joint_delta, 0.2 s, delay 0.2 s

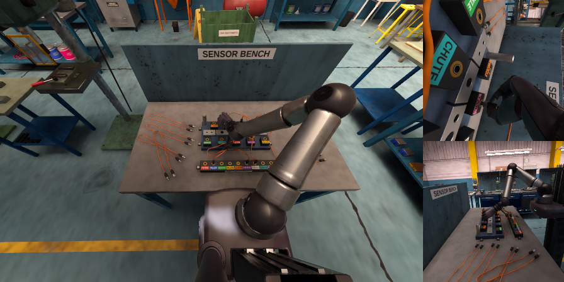R joints 34 56 47 120 7 -43 -111, 590 55 92, 69 -40 -60, 49 87 -1, 1, tips 14 35 124, 16 58 125, 7 45 63, -10 43 56, -22 42 51. Torso joints 751. Base. Head 0 57. Camera 12 153 763, 54 0 -84, 0 -100 0

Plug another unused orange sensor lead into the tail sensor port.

R499503498499499500500499t503516495i503484494m500500500r500501499l500500499 B500500500
